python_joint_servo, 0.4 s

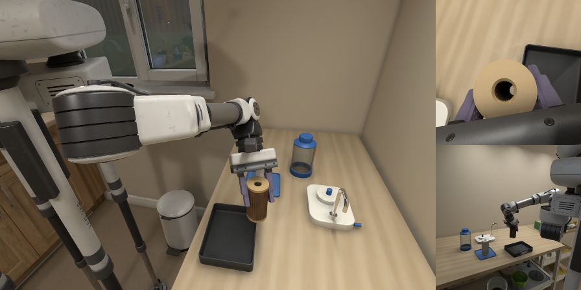R joints 84 113 -94 133 -98 99 141, 570 -232 160, -2 -58 -82, -100 5 -1, 52. Torso joints 677. Base. Camera 406 -607 555, 16 85 -50, 97 -22 -6
arm.servo_j([1.466, 1.976, -1.641, 2.319, -1.712, 1.721, 2.461])
arm.gripper.move(0.052)
torso.move(0.677)
base.move(0.000, 0.000, 0.000)

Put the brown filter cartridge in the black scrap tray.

arm.servo_j([1.585, 1.932, -1.733, 2.452, -1.785, 1.731, 2.616])
arm.gripper.move(0.039)
